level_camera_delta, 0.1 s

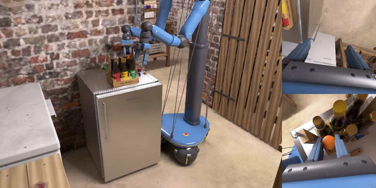R -112 577 1866, 6 82 -57, -99 -1 -12, 32. L -11 515 1549, -20 97 -12, 52 0 -85, 94. Base. Camera 1626, -1 44 90, 100 1 0

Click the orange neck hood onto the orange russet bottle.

R500512500502500499468 L497502499500500500500 B500500500
